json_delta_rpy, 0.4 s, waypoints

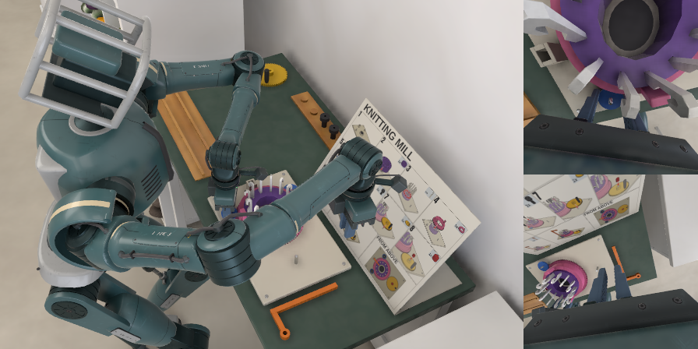R 537 -170 221, 0 0 -100, 25 -97 0, 14. L 284 32 29, 0 0 -100, -12 -99 0, 40. Base. Camera 334 -840 1143, 3 67 -74, 100 -4 0

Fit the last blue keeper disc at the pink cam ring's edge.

{"right": {"position": {"x": -0.2, "y": -0.1, "z": 0.2}}, "left": {"position": {"x": -0.1, "y": -0.1, "z": -0.1}, "rotation": {"roll": -0.1, "pitch": 0.0, "yaw": 0.0}, "grip": 0.45}, "base": {"forward": -0.1, "left": -0.1, "turn_left": 0.0}}
